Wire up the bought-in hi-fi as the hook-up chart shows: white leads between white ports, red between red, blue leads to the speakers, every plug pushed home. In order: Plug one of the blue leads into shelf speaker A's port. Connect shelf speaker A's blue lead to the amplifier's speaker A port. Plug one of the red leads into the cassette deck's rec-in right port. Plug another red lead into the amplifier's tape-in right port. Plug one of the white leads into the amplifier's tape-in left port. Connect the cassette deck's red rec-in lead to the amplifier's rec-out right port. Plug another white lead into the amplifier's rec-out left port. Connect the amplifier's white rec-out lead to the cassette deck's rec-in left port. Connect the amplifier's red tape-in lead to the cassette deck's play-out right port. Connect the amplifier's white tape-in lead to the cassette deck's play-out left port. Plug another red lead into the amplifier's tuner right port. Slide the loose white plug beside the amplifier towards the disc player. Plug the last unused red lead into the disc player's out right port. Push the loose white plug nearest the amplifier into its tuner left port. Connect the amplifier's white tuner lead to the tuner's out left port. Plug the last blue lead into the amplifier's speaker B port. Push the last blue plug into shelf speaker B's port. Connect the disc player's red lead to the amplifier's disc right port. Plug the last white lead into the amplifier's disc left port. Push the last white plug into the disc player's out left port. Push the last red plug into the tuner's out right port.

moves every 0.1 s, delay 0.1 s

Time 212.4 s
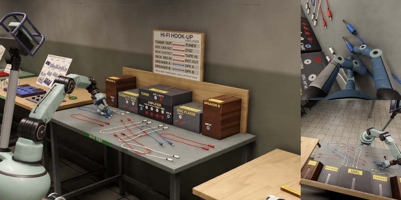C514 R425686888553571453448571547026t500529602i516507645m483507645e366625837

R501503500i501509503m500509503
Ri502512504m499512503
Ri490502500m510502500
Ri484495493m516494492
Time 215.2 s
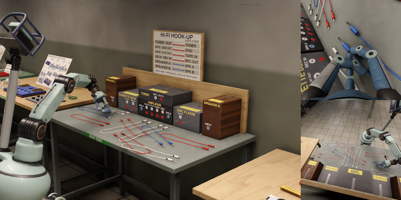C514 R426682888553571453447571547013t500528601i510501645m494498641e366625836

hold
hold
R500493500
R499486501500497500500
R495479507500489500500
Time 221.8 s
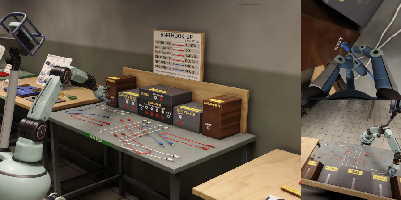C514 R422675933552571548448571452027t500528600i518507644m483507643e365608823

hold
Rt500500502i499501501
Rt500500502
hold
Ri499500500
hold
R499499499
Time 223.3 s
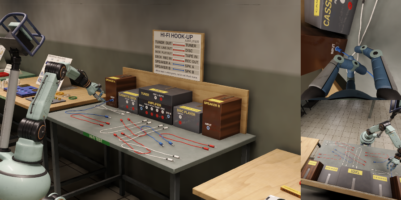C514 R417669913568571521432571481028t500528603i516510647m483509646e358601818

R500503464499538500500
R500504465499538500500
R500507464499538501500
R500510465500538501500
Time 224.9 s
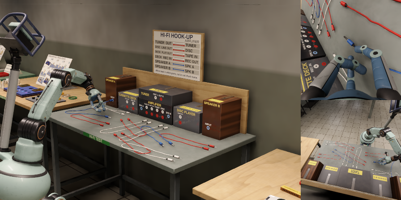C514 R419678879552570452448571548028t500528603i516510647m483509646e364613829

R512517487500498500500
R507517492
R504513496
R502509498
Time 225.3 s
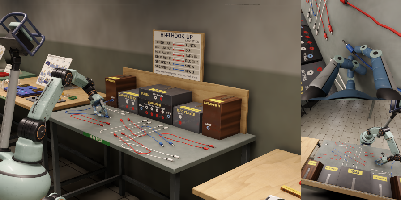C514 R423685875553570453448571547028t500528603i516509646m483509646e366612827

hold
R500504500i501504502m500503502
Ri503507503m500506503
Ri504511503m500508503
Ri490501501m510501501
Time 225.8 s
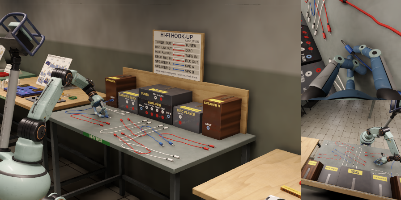C514 R423686875553571453448571547026t500528603i516507646m484507646e366612827

Ri484495492m516494492
hold
Ri493499495m507498495
Ri493502497m508500496
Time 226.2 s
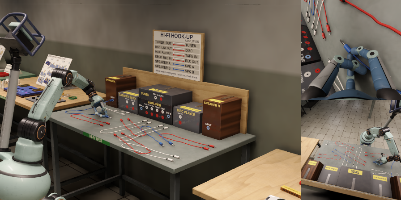C514 R423687875553571453448571547015t500528603i509503643m491503644e366612827

hold
Rm509499496
Ri493501498m510498495
hold
hold
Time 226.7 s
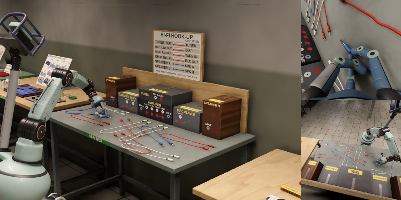C514 R423686875553570453448571547015t500528603i509504644m492503644e366612827

R500496500
R500492500
R500489500
R500490500
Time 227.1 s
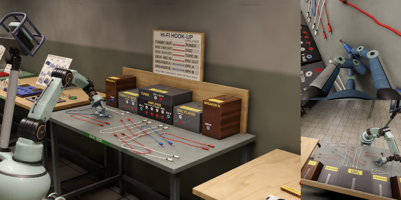C514 R423684875553571453448571547016t500528603i510504644m492503644e365611826

R500494500
hold
hold
Ri490495496m510495495
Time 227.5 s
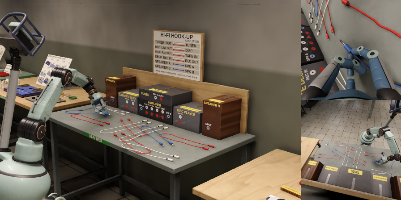C514 R423682875553571453448571547016t500528603i510504644m492503643e365611826

Rt500500497i485493490m514493490
hold
Ri486497492m514497491
Ri487500493m514499492
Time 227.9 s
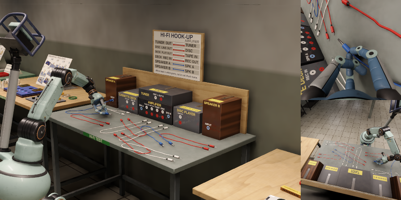C514 R423682875553571453448571547014t500528600i509499643m492499642e365611826

Rm514500493
Rt500500501
hold
hold
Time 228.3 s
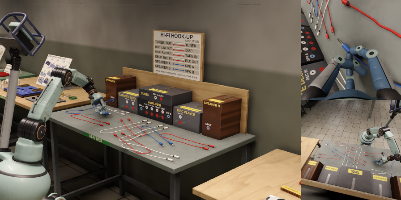C514 R423682875553570453448571547014t500528600i509500643m492500642e365611826

R500494500
R502487499500498500500
R507481497499492501500
R514477495498485501500
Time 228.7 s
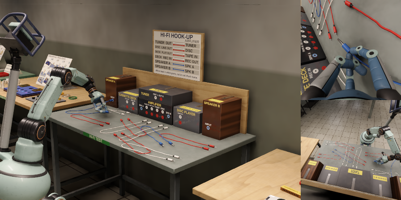C514 R425677875555571455445571544014t500528601i509500643m492500642e365608823

R521479493497477502500
R527483490495470502500
R530489489495467501500
R530493489495467501500
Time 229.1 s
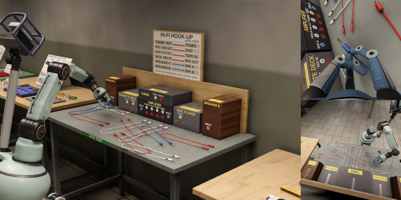C514 R436670871567570476431571513014t500528601i509500643m492500642e364597810

R531496489494467500500
R531499489494467500500
R531502489495466499500
R531504488495466499500
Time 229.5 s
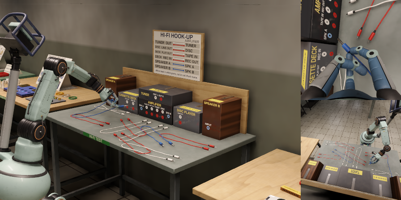C514 R450670867572569506434570472014t500528601i509500643m492500642e364590796

R531506489495467498500
R532509491495468498500
R532511498497476498500
R531512505499484498500
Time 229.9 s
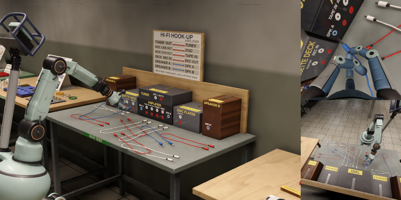C514 R463673865565569532455569443014t500528601i509500643m492500642e367590792

R524509507
R515506506500498499500
R507503503
hold
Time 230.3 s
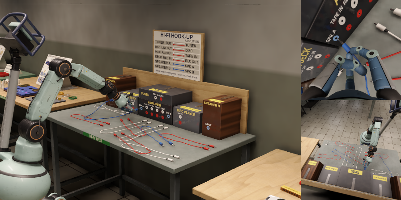C514 R470676868564568536460569439014t500528601i509500643m492500642e372593795

R500500500
hold
hold
R500500503
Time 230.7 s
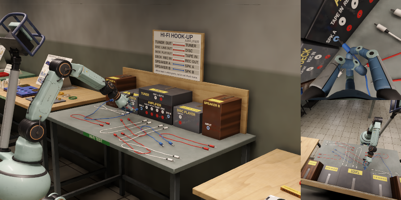C514 R470676868564568536460569440014t500528601i509500643m492500642e372593795

R500500506500500501500
R500501506
R501502505
R501503504
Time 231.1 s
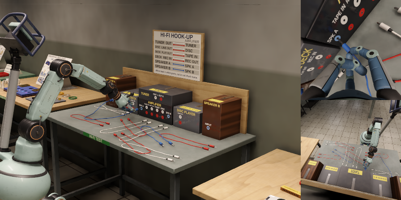C514 R470676870563569536459569440014t500528601i509500643m492500642e373594796

R502504503
R502504503
R502503504
R503498504
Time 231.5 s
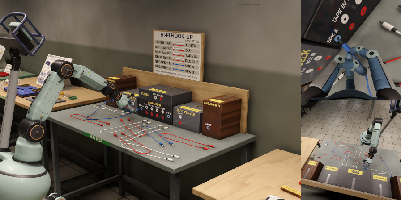C514 R471678872563569536459569440014t500528601i509501643m492500642e374595797

R504494503
R502495501
hold
R500499500
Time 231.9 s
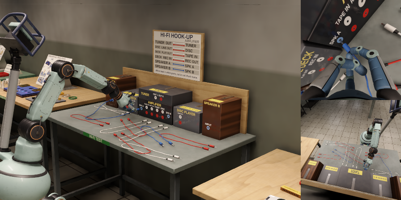C514 R472676872563569536459569440014t500528601i509501643m492500642e374595798

hold
R501499501
R502499503
R504498504
R506497506
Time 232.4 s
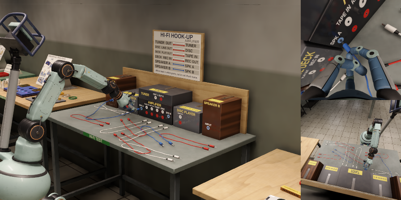C514 R472676873563569536459569440014t500528601i509502643m492501642e375596798

R508497508
R509497509t500500499
R508498509
R509497510i486494492m513494492
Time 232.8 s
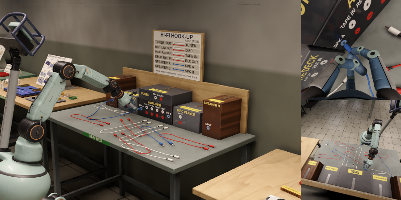C514 R475675875563569535459568440016t500528600i510505644m492505643e376597800

R510498511m513492491
R510499511i486493492m514492491
R509499509t500500501
R507499507
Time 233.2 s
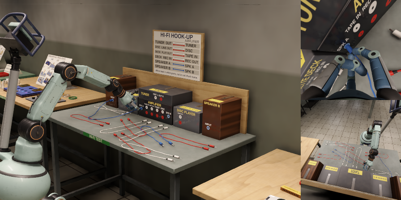C514 R477674877563570535459568439018t500528600i510508644m492507644e378599801

R506501506
R504502504
R502503502
R499505499
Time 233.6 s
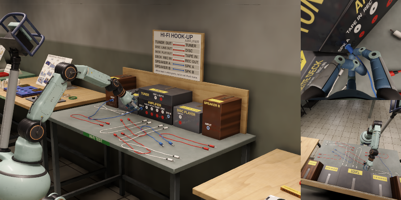C514 R477674877563569535459568439018t500528601i510508644m492507644e378599801

R497505497
R496504496
R496502496
hold
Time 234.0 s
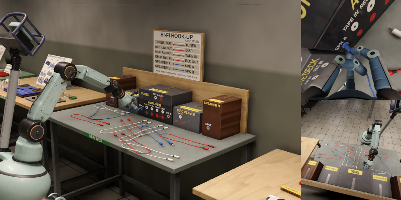C514 R476675876563569536460569440014t500528601i510501643m493500642e377598800

R498501498i486500493m513499493
Rt500500501m512500493
hold
Rt500500501i504503499m492505502
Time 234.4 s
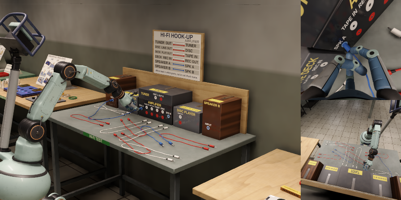C514 R476676876563569536460569440014t500528601i510500643m494499642e377598800

Rt500500501i507504499m493504500
Rt500500498
Rt500499498i507504499m492505501
Ri505505502m493506503
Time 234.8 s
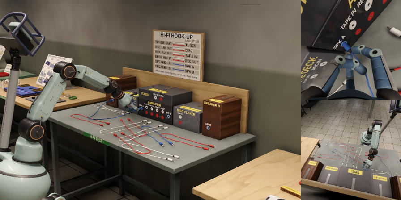C514 R475676875563569536460569440022t500528601i516504642m488503642e377597800

Ri502505504m496506504
Ri498503503
Rt500501501i498502503m501502502
hold
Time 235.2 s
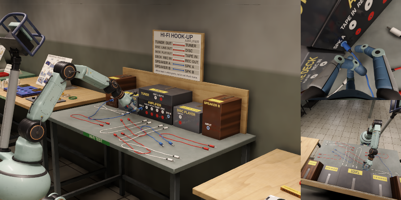C514 R475676875563569536459569440029t500527600i518509645m482509646e377597800

Rt500501501
Rt500500501
Rt500500501i499500500
Rt500500501
R499499500
R497495497
R492490493499501500500
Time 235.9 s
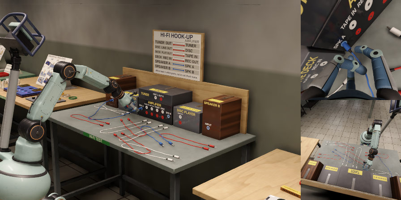C514 R475675875563569536459569440028t500528602i517510646m483510646e376597799

R485483485499506502500
R480481480498513504500
R481486479496523507500
R484496481496531510500
